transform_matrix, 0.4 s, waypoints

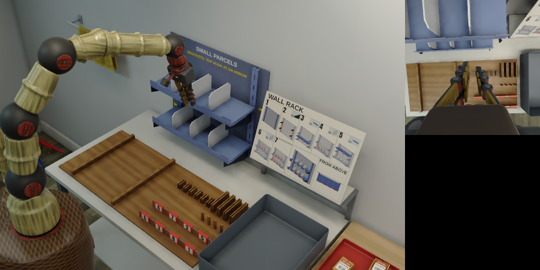R 683 172 430, 28 13 -95, 41 -91 -1, 14. Camera 93 -1260 1425, 33 73 -60, 91 -41 1
matrix: 0.869 0.410 0.276 0.683 0.389 -0.912 0.130 0.172 0.305 -0.005 -0.952 0.430; gripper: 0.014

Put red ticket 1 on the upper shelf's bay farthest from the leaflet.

matrix: 0.846 0.411 0.340 0.605 0.379 -0.912 0.159 0.083 0.376 -0.005 -0.927 0.407; gripper: 0.054
